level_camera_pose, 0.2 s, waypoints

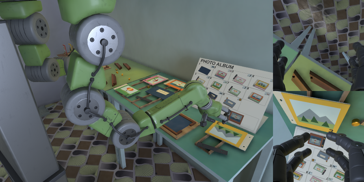R 356 508 684, 61 73 32, -69 28 66, 30, tips 18 -23 147, 18 23 147, -18 23 147, -18 -23 147. L -358 509 1183, 1 100 0, -95 1 30, 126, tips 18 74 147, 18 -74 147, -18 -74 147, -18 74 147. Base. Camera 611, -2 46 89, 100 5 0
R589627421561573532431528566030t500500500i500500500m500500500r500500500 L410627546501600500405501530126t500500500i500500500m500500500r500500500 B500500500

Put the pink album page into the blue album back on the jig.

R589627422561573532431529566030t500500501 L410628547501600500405501530126 B533526446
